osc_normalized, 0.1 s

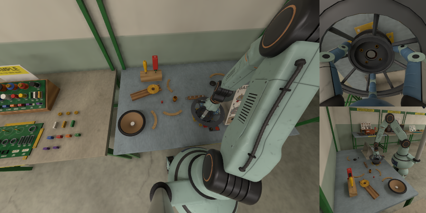R 330 -154 69, -4 1 -100, 70 -72 -3, 104, tips 0 -64 147, 48 29 147, -51 30 147. Base. Camera 34 203 751, 48 -5 -87, -10 -99 0

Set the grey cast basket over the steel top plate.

[0.000, 0.000, 0.000, 0.000, 0.000, 0.000, -0.49, 0.000, -0.102, -0.006, 0.121, 0.067, 0.006, -0.121, 0.075, 0.001, 0.000, 0.000, 0.000]
